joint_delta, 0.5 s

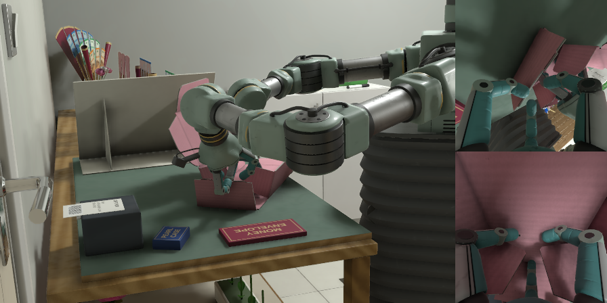R joints 85 -4 -94 73 -123 88 83, 513 146 19, 10 17 -98, -86 51 0, 70, tips 0 -30 132, 23 14 130, -62 37 149. L joints 69 56 -65 96 -101 94 -24, 494 234 78, -1 -56 -83, 86 -43 28, 32, tips 0 30 133, 10 -6 123, -26 -15 133. Torso joints 242. Base. Camera 89 1405 439, 32 -92 -23, -95 -32 -4

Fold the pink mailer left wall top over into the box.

R497479481473496509494510t500501500i503501503m487501493 L500495499498499500501517i523488514m500500500 B500500500
